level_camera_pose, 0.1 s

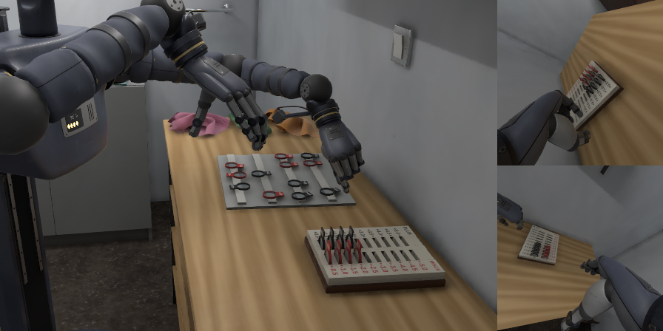R -29 313 862, 0 100 0, 95 0 -30, 96, tips 15 -12 123, 21 106 124, 4 106 125, -13 107 122, -28 104 102. L 225 511 1107, 32 95 1, -13 3 99, 16, tips 15 -25 124, 15 -69 126, 6 -43 73, -10 -41 65, -21 -40 59. Base. Camera 627, 1 39 92, 100 -3 0
R493578465500600500595500470096t500500500i500500500m500500500r500500500l500500500 L556628527532595501487503599016t500500500i500500500m500500500r500500500l500500500 B500500500

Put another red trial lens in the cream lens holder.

L556628540527596501487502599016i500501500m500499502r500501500
